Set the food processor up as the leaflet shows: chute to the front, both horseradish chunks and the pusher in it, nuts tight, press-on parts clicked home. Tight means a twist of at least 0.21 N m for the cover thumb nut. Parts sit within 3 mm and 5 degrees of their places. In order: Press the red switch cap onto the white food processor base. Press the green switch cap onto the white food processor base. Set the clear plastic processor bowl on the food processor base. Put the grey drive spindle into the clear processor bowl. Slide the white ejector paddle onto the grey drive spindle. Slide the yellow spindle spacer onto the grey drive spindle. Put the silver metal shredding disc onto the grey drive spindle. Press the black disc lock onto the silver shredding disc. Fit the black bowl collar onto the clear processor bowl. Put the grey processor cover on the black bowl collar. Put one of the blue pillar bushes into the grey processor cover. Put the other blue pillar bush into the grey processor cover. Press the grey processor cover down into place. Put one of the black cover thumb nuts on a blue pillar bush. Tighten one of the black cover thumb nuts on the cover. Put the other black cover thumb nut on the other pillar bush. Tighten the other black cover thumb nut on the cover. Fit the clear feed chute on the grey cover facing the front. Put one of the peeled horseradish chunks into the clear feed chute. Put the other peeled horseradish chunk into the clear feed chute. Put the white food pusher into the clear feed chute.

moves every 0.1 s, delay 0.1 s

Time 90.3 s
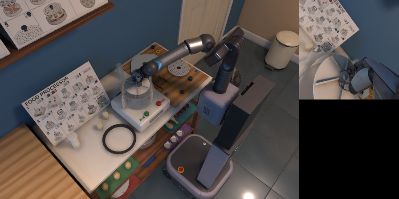C553 R482757477500600500427500568014t513521604i512558605m505538553r492536547e568697490

R501500500
hold
hold
R500500500500496500500
R500501501500493500500
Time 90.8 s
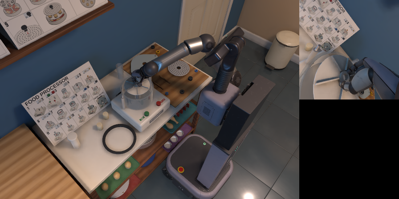C553 R482758477500600500426500568014t513521604i512558605m505538553r492536547e568697490

R500502501500489501500
R500503501500488501500
R500502501501489501500t499519495i503480494r500501499
R500502501500491500500
